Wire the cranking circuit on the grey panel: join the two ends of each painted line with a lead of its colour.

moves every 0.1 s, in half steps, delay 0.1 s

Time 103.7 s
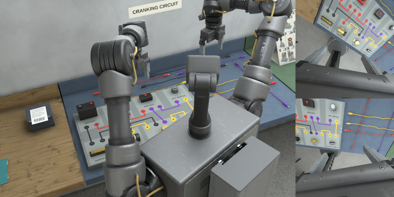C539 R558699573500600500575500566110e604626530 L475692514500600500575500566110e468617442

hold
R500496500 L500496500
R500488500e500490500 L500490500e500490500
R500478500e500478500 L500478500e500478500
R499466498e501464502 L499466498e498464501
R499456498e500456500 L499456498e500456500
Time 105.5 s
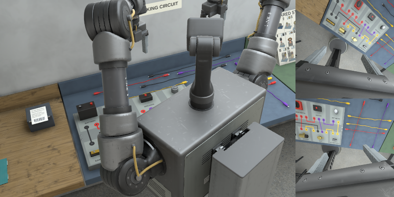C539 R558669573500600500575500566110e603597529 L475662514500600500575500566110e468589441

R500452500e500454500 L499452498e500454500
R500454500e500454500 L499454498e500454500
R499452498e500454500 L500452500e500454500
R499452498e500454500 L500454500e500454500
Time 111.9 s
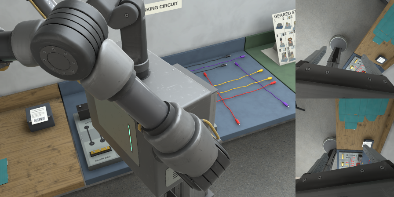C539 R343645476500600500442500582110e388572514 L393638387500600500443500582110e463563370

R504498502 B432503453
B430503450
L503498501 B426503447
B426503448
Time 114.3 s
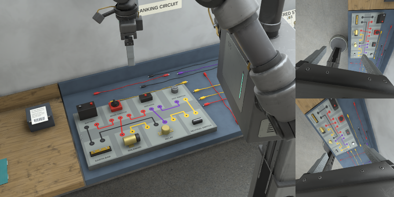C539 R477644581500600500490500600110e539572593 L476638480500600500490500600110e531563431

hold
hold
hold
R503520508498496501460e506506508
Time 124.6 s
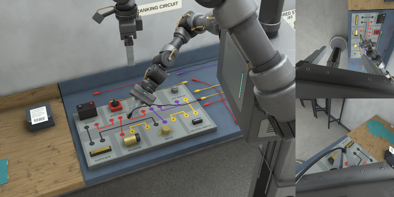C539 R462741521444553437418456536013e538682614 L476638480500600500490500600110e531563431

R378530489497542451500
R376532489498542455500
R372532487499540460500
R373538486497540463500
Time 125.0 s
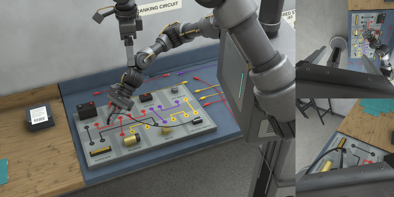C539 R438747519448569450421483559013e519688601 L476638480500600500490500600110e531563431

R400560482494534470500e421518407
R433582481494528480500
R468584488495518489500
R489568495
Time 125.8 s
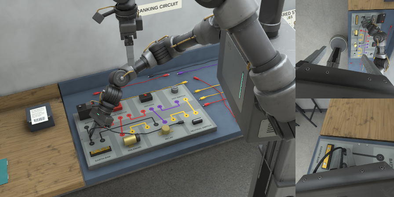C539 R419766515451576458435500576013e503696578 L476638480500600500490500600110e531563431

hold
R502500499
hold
hold
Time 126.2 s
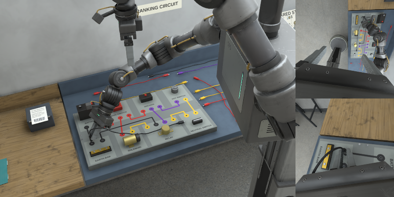C539 R419766515451576458435500576013e503696578 L476638479500600500490500600110e531563431

R499510498
R496520498
R495524496
R496518498
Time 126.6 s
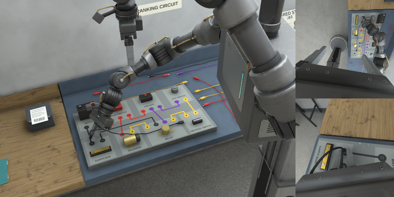C539 R419769515451576458435501576013e503697577 L476638480500600500490500600110e531563431

R500514500
R501514502
R501516502
hold
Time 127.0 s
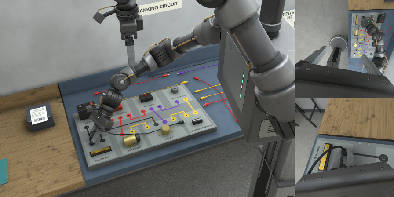C539 R419771515450576458435500576013e503698575 L476638479500600500490500600110e531563431

hold
hold
hold
R500516500
R500520500
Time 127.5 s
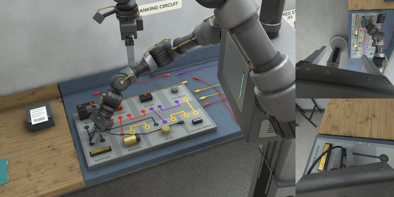C539 R419771515450576457435500576013e503698575 L476638479500600500490500600110e531563431

R502526499
R502528499
R502528499
hold
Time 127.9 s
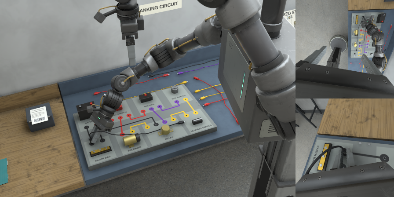C539 R419771515449575457435500576013e504699575 L477638479500600500490500600110e531563431

hold
hold
hold
R502512499
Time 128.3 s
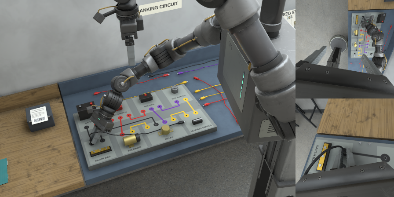C539 R419772515450575457435500576013e504699575 L476638479500600500490500600110e531563431

R502506499
R502502499
R501498497
R501496497
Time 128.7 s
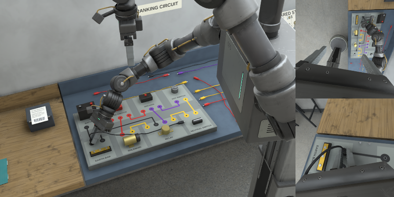C539 R419772515451576458435500576013e504699575 L476638479500600500490500600110e531563431

hold
hold
R501496497500500500515
hold
hold
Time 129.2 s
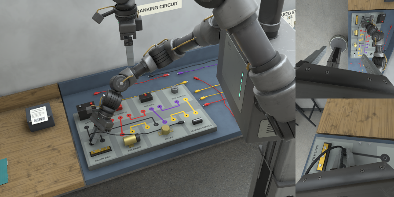C539 R419772515451576458435500576015e503698575 L476638480500600500490500600110e531563431

R501500502
R502498503
R510484510
R523466518
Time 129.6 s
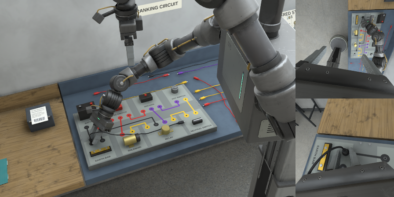C539 R419771515451576458435500576028e504698576 L476638479500600500490500600110e531563431

R544442535502500496500
R567424548503500491500e530454582
R584420558508504480500e524440583
R598430564512506472500
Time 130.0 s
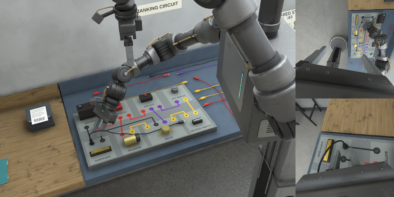C539 R426762520453578459435501576028e508694586 L476638479500600500490500600110e531563431

R603446565518508463500
R604458566519510457500
R604468566522510455500e482438523
R607476567526512453511e474428518
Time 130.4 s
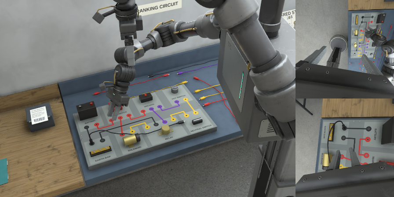C539 R445750533468590469440506580028e510683597 L476638480500600500490500600110e531563431

R610484567527512452500e469422512
R610490567529514451522e470428506
R611494569530514452500e473432504
R611494572530514455511e474432501
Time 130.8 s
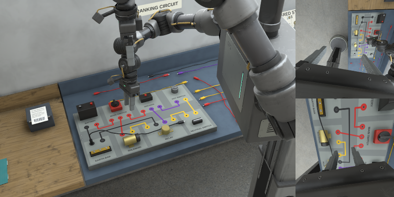C539 R465747545495599486449509586049e506669600 L476638479500600500490500600110e531563431

R610496575530514460500e481434504
R611498579529512461500e485438503
R604504576526510467500e495452506
R593512572521508474500e501462509
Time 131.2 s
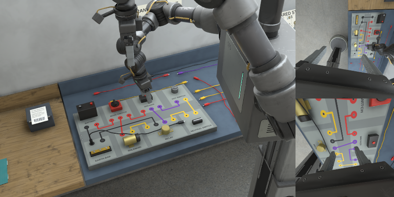C539 R486746559521598505459504591060e502657602 L476638479500600500490500600110e531563431

R573520552515506483500e502478506
R548524535e503488505
R526520516e501494502
R513514508e496492498
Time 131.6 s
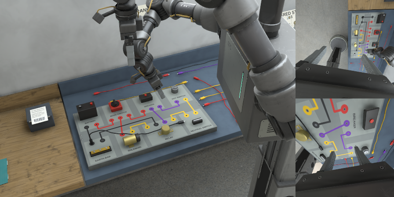C539 R500750570533593513463500593060e503652603 L476638480500600500490500600110e531563431

Re496494498
hold
hold
hold
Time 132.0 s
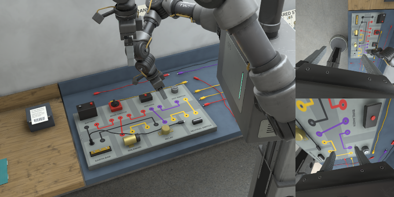C539 R502751571533593513463500593060e503651603 L476638479500600500490500600110e531563431

R511504480498504497468
R524510457497508495500
R541526425494518487500
R553538405495522479500
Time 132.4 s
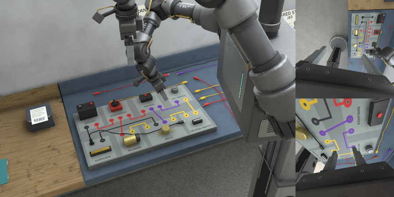C539 R505753566536593511466502594040e502652602 L476638480500600500490500600110e531563431

R554542392507518471500e436560411
R545536396518506470500e413550371
R531532418517498479500e428538382
R520528445509498489500e461530422
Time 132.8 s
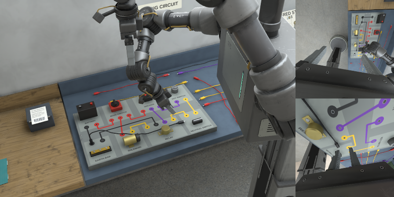C539 R515761545553584513475500597028e487664581 L476638480500600500490500600110e531563431

R514522471
R509514489
hold
hold
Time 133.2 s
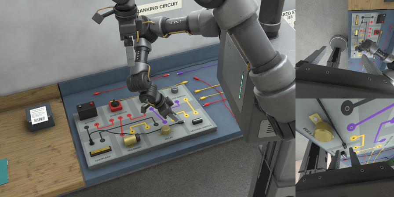C539 R517764541555582514475500597028e485667576 L476638479500600500490500600110e531563431

hold
hold
hold
hold
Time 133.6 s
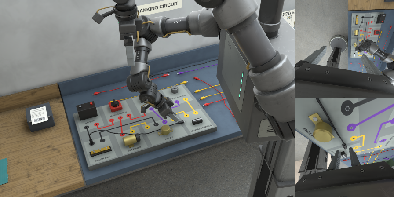C539 R516764541555583514475500597028e486667576 L476638479500600500490500600110e531563431

hold
hold
R501500502
hold
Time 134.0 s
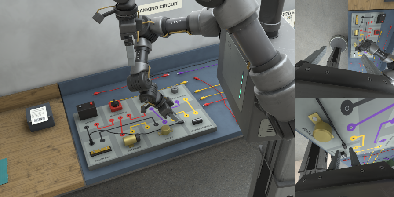C539 R517764541555583514475500597028e486667576 L476638480500600500490500600110e531563431

hold
hold
hold
R510504500503490493500
R518510502507478485500
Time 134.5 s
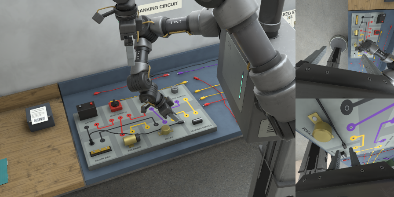C539 R517764541555583514475500597028e485667575 L476638479500600500490500600110e531563431

R526520502508470480500
R524530503510470479500
R523538506506476484500
R517536507505484489500
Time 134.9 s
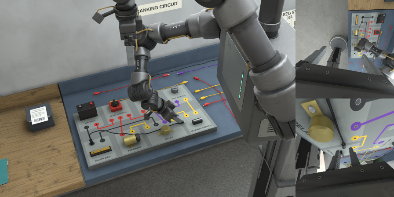C539 R521769542561574529457499590028e482675562 L476638479500600500490500600110e531563431

R512524506
hold
hold
R499500498500500500472
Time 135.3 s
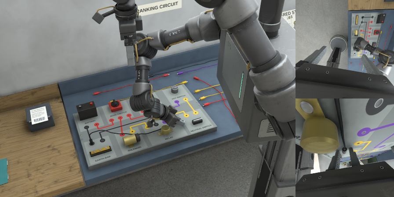C539 R523773543561572533453500588028e483678560 L476638480500600500490500600110e531563431

hold
hold
hold
hold
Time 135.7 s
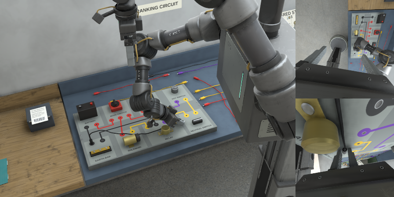C539 R523773543562572533453500588014e483678560 L476638479500600500490500600110e531563431

hold
hold
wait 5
R496480498
R487456499499500503500e483454507
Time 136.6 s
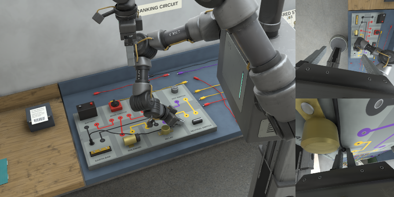C539 R523773543562572533453500588013e483678560 L476638479500600500490500600110e531563431

R461424500496502512500e474414518
R435408501496504522500e477392533
R409408502492506535500e490388553
R396422504489508544500e503398561
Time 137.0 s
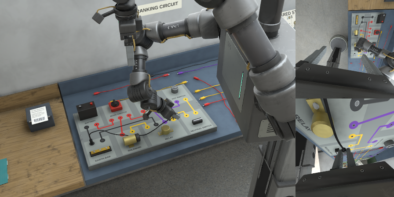C539 R514758543554578530455497589013e479659566 L476638479500600500490500600110e531563431

R387436505485510549500
R384446505482512551500
R381458504482516554500
R381464504482516554500
